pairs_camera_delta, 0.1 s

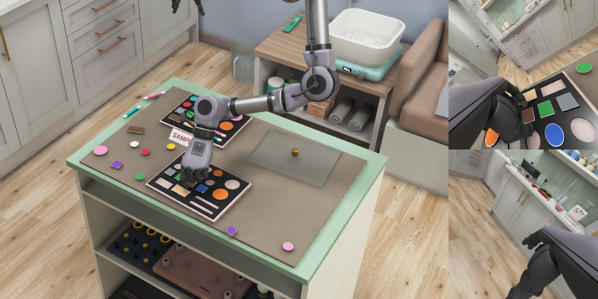R -144 -561 2370, 0 76 65, -97 -15 17, 96, tips 15 -12 123, 26 105 124, 5 106 125, -16 106 122, -40 102 103. L -94 90 1710, 0 76 65, 36 -60 71, 18, tips 14 -24 124, 23 -70 125, 5 -44 65, -12 -42 57, -28 -39 52. Base. Camera 1222, 0 -76 -65

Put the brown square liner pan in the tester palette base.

L: position x=+0 y=-2 z=-2 grip=+1 thumb thumb_x=+0 thumb_y=+0 thumb_z=+0 index index_x=+0 index_y=-1 index_z=+0 middle middle_x=+0 middle_y=+0 middle_z=+0 ring ring_x=+0 ring_y=+0 ring_z=+0 little little_x=+0 little_y=+0 little_z=+0 | base forward=+0 left=+0 turn_left=+0.0
